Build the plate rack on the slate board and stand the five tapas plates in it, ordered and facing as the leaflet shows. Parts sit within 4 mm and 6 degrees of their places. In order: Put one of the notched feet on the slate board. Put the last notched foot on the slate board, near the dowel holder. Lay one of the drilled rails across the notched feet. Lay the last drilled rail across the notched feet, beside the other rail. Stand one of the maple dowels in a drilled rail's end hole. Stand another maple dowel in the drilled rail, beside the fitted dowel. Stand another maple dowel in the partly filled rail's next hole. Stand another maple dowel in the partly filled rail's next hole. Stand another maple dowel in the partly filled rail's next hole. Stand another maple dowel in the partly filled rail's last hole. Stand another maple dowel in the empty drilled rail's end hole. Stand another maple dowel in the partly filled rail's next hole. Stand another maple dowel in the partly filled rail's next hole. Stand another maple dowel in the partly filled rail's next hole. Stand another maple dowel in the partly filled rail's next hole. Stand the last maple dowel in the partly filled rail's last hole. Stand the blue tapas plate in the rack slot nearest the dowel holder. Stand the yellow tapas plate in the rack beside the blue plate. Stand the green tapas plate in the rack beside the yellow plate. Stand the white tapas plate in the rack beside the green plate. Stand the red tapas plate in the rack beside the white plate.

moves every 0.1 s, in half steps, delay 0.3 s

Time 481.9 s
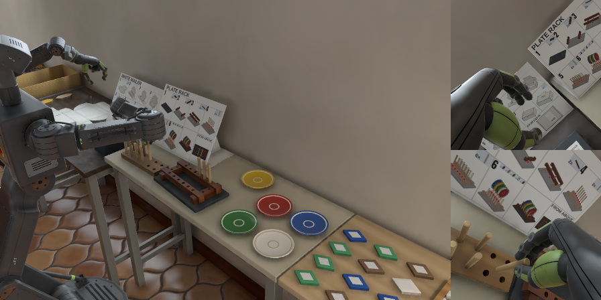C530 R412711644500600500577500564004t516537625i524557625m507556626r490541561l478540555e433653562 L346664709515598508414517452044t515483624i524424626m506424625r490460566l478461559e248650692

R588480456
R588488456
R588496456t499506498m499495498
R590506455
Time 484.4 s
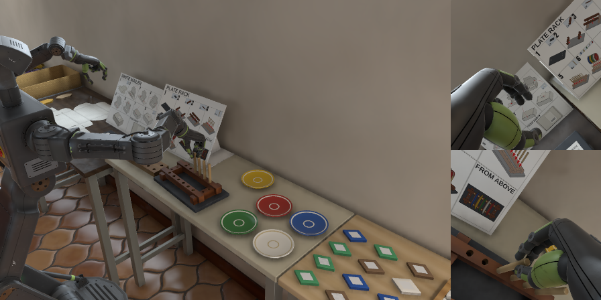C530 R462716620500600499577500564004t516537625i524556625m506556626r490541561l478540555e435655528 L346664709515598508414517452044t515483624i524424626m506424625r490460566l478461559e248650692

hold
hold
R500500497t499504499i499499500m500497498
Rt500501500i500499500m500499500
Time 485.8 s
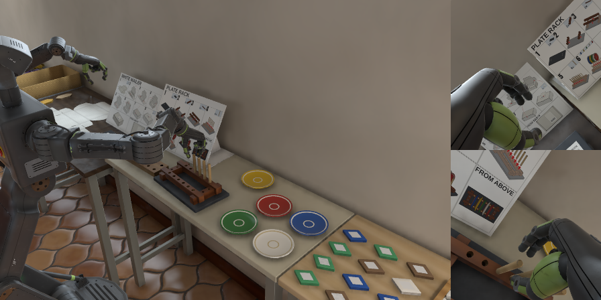C530 R461713621500600499577500563036t515521624i524572625m506573626r490541563l478540557e435655528 L347664709515598508414517452044t515483624i524424626m506424625r490460566l478461559e248650692

R412486563500518500500r500499501l501499501
R412492563500518500500
R412500563500518500500e486492602
R413506561500518500500 Le505508503
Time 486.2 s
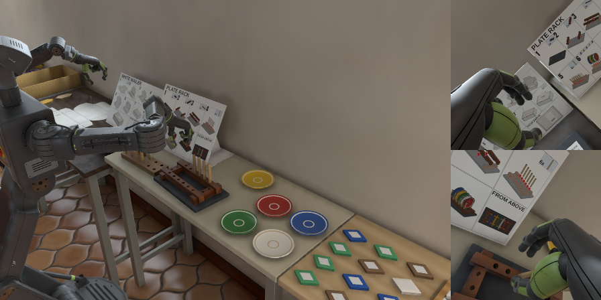C530 R445706633500600500584500554037t515521624i524573625m506573625r490541565l478540558e436652540 L346664709515598508414517452044t515483624i524424626m506424625r490460566l478461559e248650692

R415514560500518500500
R415524560500518500500
R418528557500518500500
R422532554500516500500
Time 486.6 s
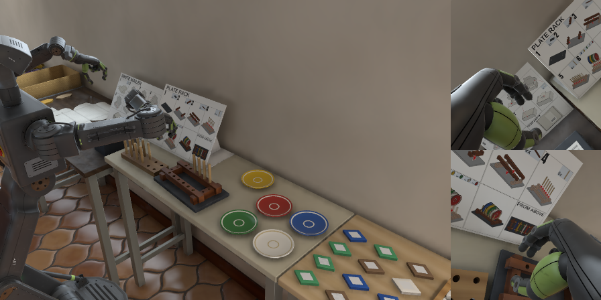C530 R426707647500600500591500542037t515521624i524573625m506573625r490540566l479539559e433650562 L346664709515598508414517452044t515483624i524424626m506424625r490460566l478461559e248650693

R441528541502512499500
R460520527502508499500
R480508511
R494502499501502502500
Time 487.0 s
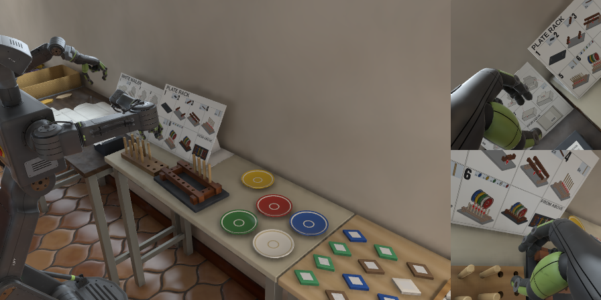C530 R409713660500600499595500530037t515521624i524573625m506572625r490540566l479539559e424654584 L346664709515598508414517452044t515483624i524424626m506424625r490460566l478461559e248651693

hold
hold
R499514498t500505500i500495500m500495500
R497530500
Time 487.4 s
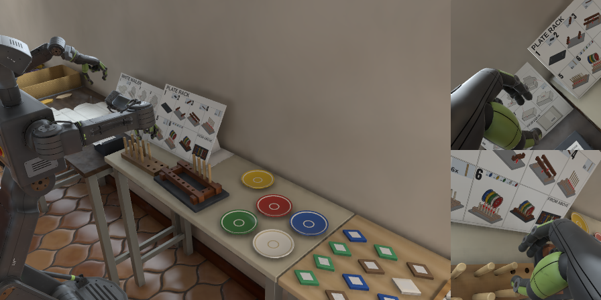C530 R405715663500600500596500527037t515521624i524573625m506573625r490540566l479539559e419656590 L346664709515598508414517452044t515483624i524424626m506424625r490460566l478461559e248651693

R499534498i500495500m500495500
R500528497t500504500i500495500m500495500
R499524496501500502500i500495500m500495500
R499522496t500504500i500494500m500495500
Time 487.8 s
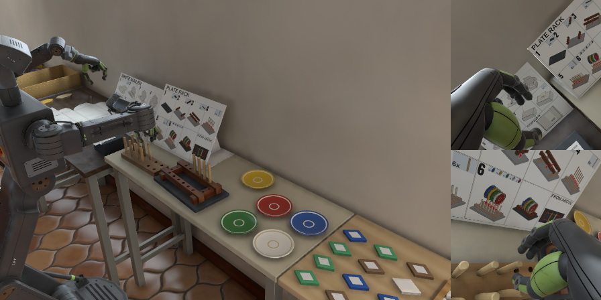C530 R405720663500600500596500527028t515525624i524568625m506568625r490540566l479539559e419658590 L346664709515598508414517452044t515483624i524424626m506424625r490460566l478461559e248651693

R500512497t500504500i500494500m500495500
Rt500504500i500494500m500495500
Rt500504500i500494500m500495500
Rt500504500i499494500m500495500
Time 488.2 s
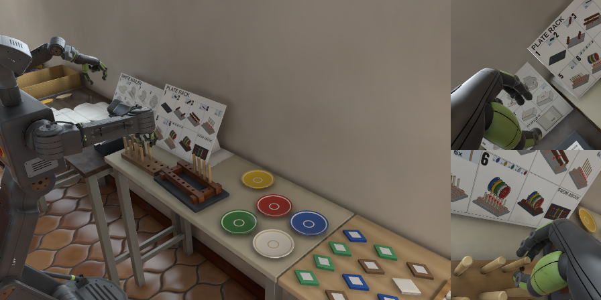C530 R405726663499600500596501527018t515529624i524562626m506562626r490540566l479539559e419661590 L346664709515598508414517452044t515483624i524424626m506424625r490460566l478461559e248651693

Rt500504500i499494500m500494500
Rt500504500i500495500m500494500
Rt500503499i500498499m500499499
Rt501508498i499496498m500498498r500501499l500500499
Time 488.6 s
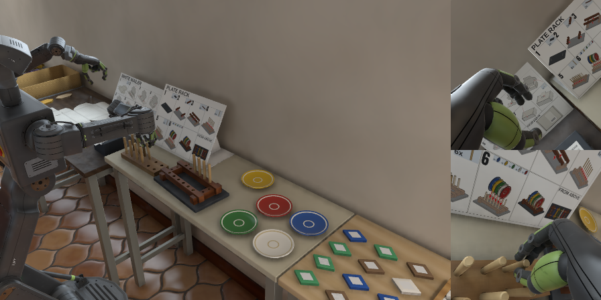C530 R405725663499600500596501527007t515533624i524555626m506556626r490540566l479539559e419662590 L346664709515598508414517452044t515483624i524424626m506424625r490460566l478461559e248651693

Rt501511496i498496497m500496497r500500497l500500497
Rt501507498i500500499m500497498l501500497
R500494497t501505499m500498499r500500497
R499476496r500500497l501501498
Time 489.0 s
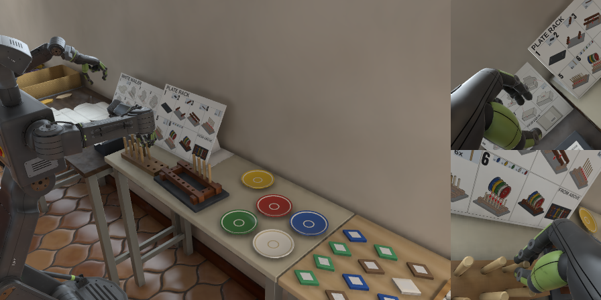C530 R405725663499600500596501527003t515534625i523551626m506554625r490540565l479539559e419662590 L346664709515598508414517452044t515483624i524424626m506424625r490460566l478461559e248651693

R501456494t500503499i499498499
R514442486499496498500r500501498l500501498
R531436475499492498500l500500499
R551442461500488500500
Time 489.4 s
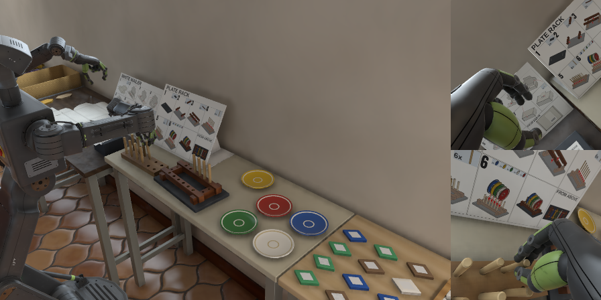C530 R405722663499600501596501527004t515535624i524553626m506555626r490540561l479540555e419661590 L346664709515598508414517452044t515483624i524424626m506424625r490460566l478461559e248651693

R567450450500484500500
R575458443500482500500
R577464442500482500500
R577474442500480500500
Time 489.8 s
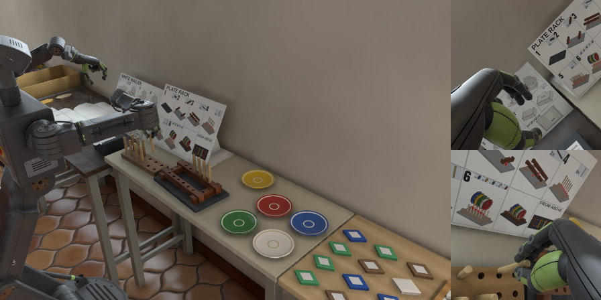C530 R413710657500600500594500534004t515535624i524553625m506555626r490541560l479540554e424653583 L346664709515598508414517452044t515483624i524424626m506424625r490460566l478461559e248651693

R578480444500480500500
R581488441500480500500
R581496441500480500500
R581506441501482502500
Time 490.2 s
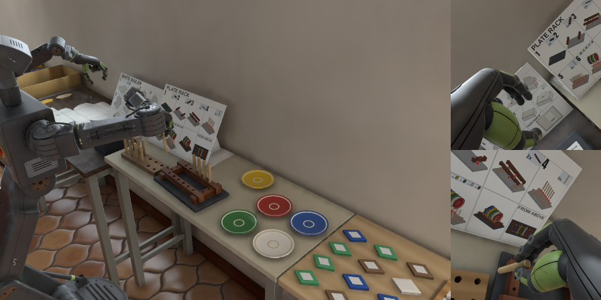C530 R430703645500600500588500547004t515535624i524553625m506555626r490541560l479540554e433649562 L346664709515598508414517452044t515483624i524424626m506424625r490460566l478461559e248651693

R577514442501482502500
R558524454500486500500
R538530471500492500500
R517520486502496499500
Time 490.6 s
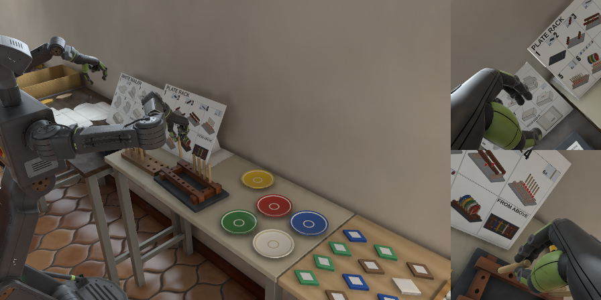C530 R448704632500600500581500559004t515535624i524553625m506555626r490541560l479540554e436650542 L346664709515598508414517452044t515483624i524424626m506424625r490460566l478461559e248651693

R503506495
hold
hold
hold
